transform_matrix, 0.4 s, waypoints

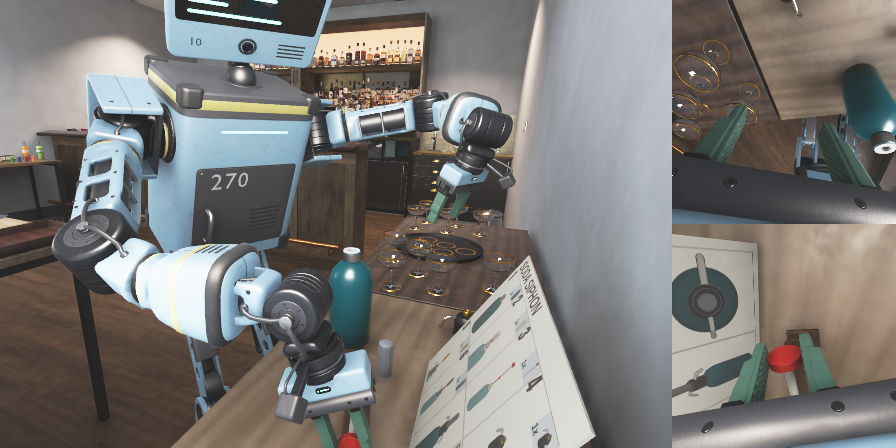R 650 -163 75, 28 19 -94, -68 -66 -33, 32. L 474 290 289, -38 2 -93, -3 -100 -1, 74. Base. Camera 917 -438 480, -72 64 -26, 66 75 2
right matrix: 0.682 -0.675 0.281 0.650 -0.729 -0.659 0.186 -0.163 0.060 -0.332 -0.941 0.075; gripper: 0.032
left matrix: 0.926 -0.028 -0.378 0.474 -0.023 -1.000 0.018 0.290 -0.378 -0.008 -0.926 0.289; gripper: 0.074
base: 0.000 0.000 0.000

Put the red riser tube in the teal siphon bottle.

right matrix: 0.715 -0.395 0.576 0.600 -0.563 -0.815 0.140 -0.130 0.414 -0.424 -0.805 0.207; gripper: 0.000
left matrix: 0.926 -0.028 -0.377 0.474 -0.022 -1.000 0.019 0.290 -0.378 -0.009 -0.926 0.289
